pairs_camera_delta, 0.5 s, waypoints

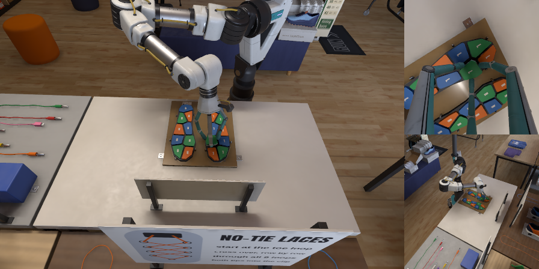R 37 20 884, 8 77 63, -88 35 -32, 42, tips 0 -27 199, 23 13 200, -25 14 199. Base. Camera 733, 3 -63 -78

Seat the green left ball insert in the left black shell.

position x=+0 y=+0 z=+0 grip=+8 thumb thumb_x=+0 thumb_y=-4 thumb_z=+0 index index_x=+3 index_y=+2 index_z=+0 middle middle_x=-3 middle_y=+1 middle_z=+0 | base forward=+0 left=+0 turn_left=+0.0
